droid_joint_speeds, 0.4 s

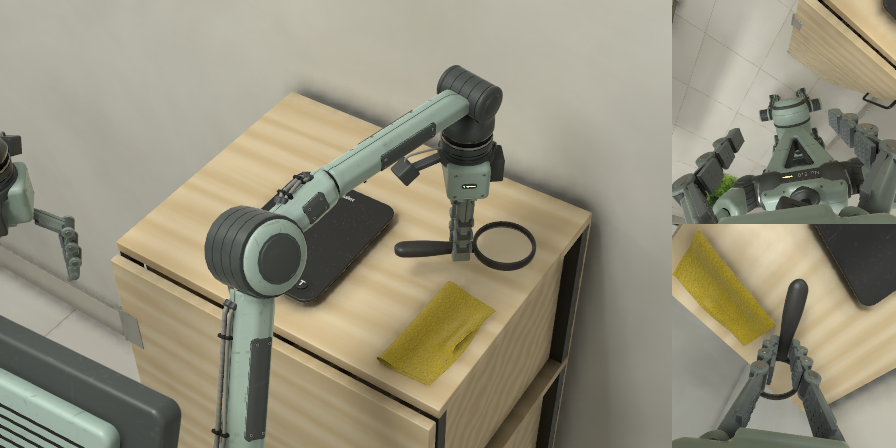R joints 149 8 122 67 23 89 41, 463 -556 65, 1 0 -100, 99 -13 0, 17. L joints 155 13 -112 77 -29 103 -121, 407 -4 164, 0 0 -100, 0 -100 0, 116. Torso joints 267. Camera -560 -248 1112, 72 -10 -69, -17 -98 -4

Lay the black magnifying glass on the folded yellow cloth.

[0.15, -0.24, -0.13, 0.45, 0.03, -0.11, -1.09, 1.00, 0.00, 0.00, 0.00, 0.00, 0.00, 0.00, 0.00, 0.00, 0.000]
